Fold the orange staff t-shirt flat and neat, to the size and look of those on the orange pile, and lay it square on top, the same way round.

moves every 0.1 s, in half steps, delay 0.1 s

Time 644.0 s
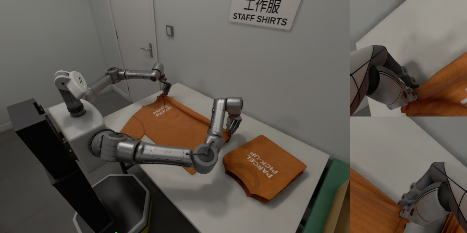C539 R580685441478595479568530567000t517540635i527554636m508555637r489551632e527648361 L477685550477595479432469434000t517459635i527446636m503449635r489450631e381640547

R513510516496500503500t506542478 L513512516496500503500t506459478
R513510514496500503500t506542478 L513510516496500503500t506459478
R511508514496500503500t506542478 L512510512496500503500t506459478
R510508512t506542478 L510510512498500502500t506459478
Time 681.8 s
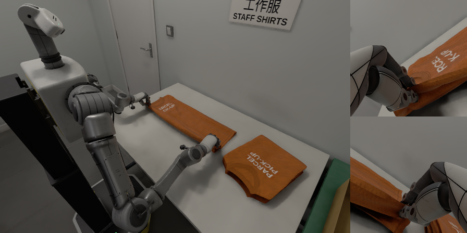C539 R551685413543580542558440556000t517540635i524554635m507555637r489551632e459659312 L446686519535587535438550440000t517461635i525446636m504445636r489449632e338643531

R488508488491498508500t506542477 L490510491497500505500t506458478
R488510488493500507500t506542477 L490510491497500505500t506458478
R486510490493500509500t506542477 L490508491496500503500t506457478
R486510490493500507500t506542477 L488508492496500503500t506457478
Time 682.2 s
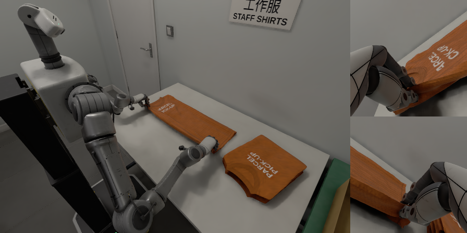C539 R548688411538585537561447559000t517540635i524554635m507555637r489551632e462653307 L444689517533589533436546438000t517461635i525446636m504445636r489449632e337643531

R490508491493500507500t506542477 L491508493496500503500t506457478
R490510491495500505500t506542477 L491508495t506458478
R493508493495500505500t506542477 L493506495498500502500t506458478
R491508493495500505500t506542477 L493506495498500502500t506457478
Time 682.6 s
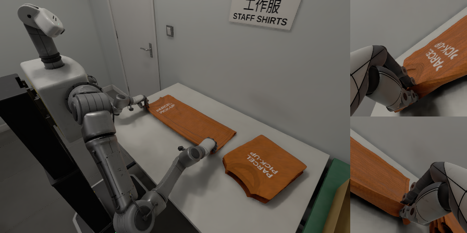C539 R546691409534588534563452561000t517540635i524554635m507555637r489551632e465649305 L443691515532590531436544438000t517461635i525446636m504445636r489449632e336644530

R493504495t506542477 L495504495498500502500t506457478
R495502497498500502500t506542477 Lt506457478
Rt506542477 Lt506457478
Rt506542477 L498498500t506457478
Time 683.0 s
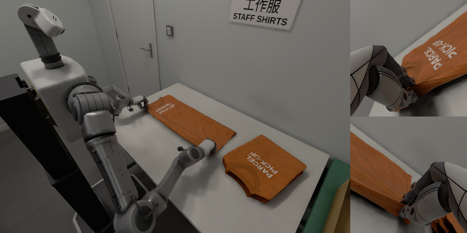C539 R545692408532589532564455562000t517541635i524554635m507555637r489551632e466648303 L442692515530590530435543437000t517461635i525446636m504445636r489449632e336645529

Rt506542477 Lt506457478
R498496500t505538481i496481490m499487492r500502500 Lt505462482i494521490m501511494r500498500
R498496500498500500500t501518492i499496497m500501497r500509500 L496498501498500500500t502480492i498505497m502499497r500489501
R498496498496500503500t498494498i500514500m499512498r500520500 L496498499t499503499i500486500m502488499r500483500
R498496498496500503500t498485500i500519500m499515499r500521500 L496498499498500502500t498513500i501481500m502481500r500482500
